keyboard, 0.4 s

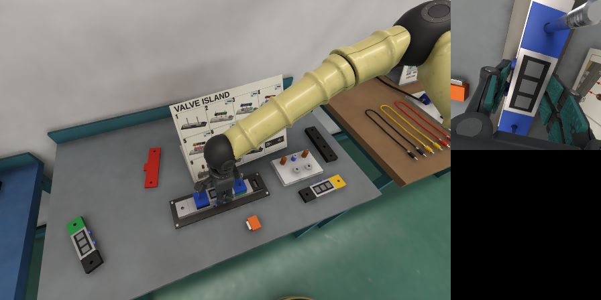R -5 637 278, -1 100 -1, -35 0 94, 51. Base. Camera 1544, 1 82 58, 100 -2 0

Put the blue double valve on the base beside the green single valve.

> z26
